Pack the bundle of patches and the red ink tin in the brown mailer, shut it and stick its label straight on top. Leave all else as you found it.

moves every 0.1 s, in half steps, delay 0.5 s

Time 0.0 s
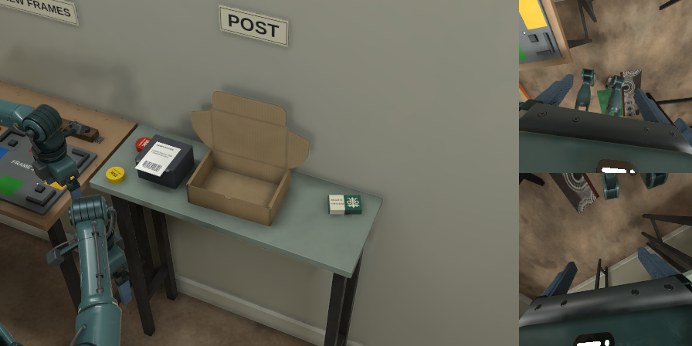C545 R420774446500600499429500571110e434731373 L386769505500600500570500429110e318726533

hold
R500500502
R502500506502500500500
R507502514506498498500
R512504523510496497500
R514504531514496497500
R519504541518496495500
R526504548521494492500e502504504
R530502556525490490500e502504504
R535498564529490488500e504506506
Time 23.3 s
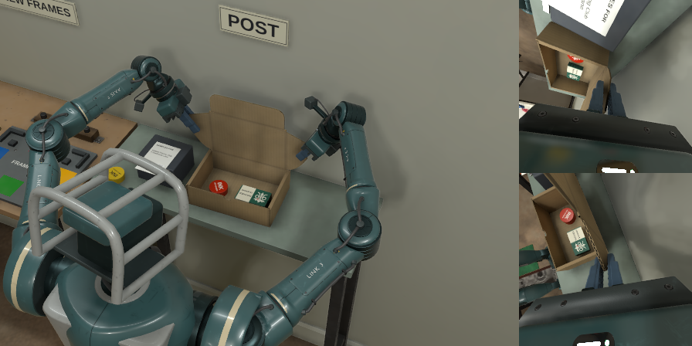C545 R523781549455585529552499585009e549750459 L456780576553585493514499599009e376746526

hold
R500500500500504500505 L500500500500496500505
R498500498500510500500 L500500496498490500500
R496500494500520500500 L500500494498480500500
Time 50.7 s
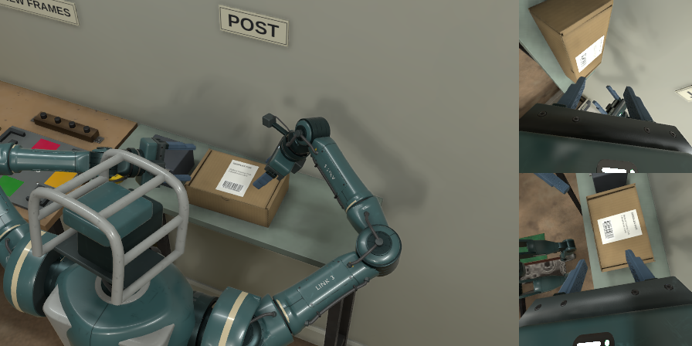C545 R499775526452585522537497593069e556746447 L456771535585536539518412543069e335748508

hold
hold
hold
hold
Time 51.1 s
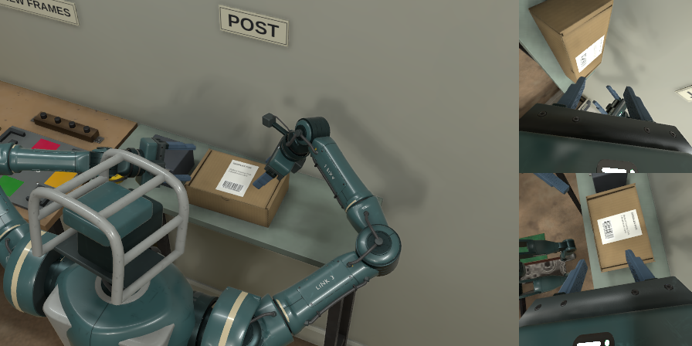C545 R499775526452585522537497593069e556746447 L456771535585536539518412543069e335748508

hold
hold
hold
hold
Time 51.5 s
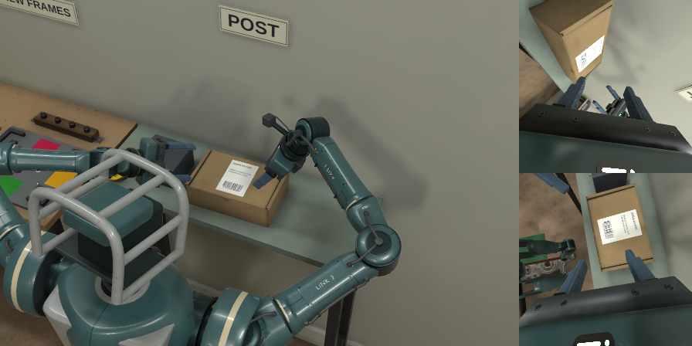C545 R499775526452585522537497593069e556746447 L456771535585536539518412543069e335748508

done
